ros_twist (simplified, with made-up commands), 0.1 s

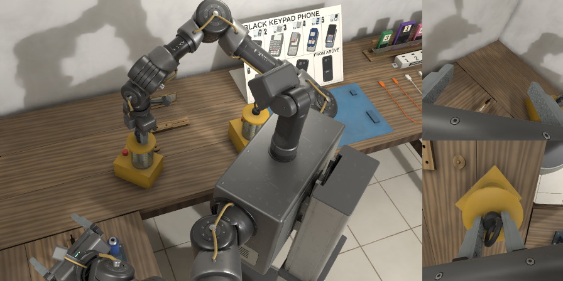R 490 3 190, 0 0 -100, -94 34 0, 26. L 335 471 413, 90 -16 -40, -8 -97 21, 110. Base. Camera -173 770 1405, 31 -56 -77, -84 -55 7

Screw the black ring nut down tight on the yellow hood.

right_twist: {linear: {x: 0.000, y: 0.000, z: 0.000}, angular: {x: 0.00, y: 0.00, z: 0.00}}
right_gripper: {position: 0.048}
left_twist: {linear: {x: 0.000, y: 0.000, z: 0.000}, angular: {x: 0.00, y: 0.00, z: 0.00}}
left_gripper: {position: 0.110}
cmd_vel: {linear: {x: 0.000, y: 0.000}, angular: {z: 0.00}}
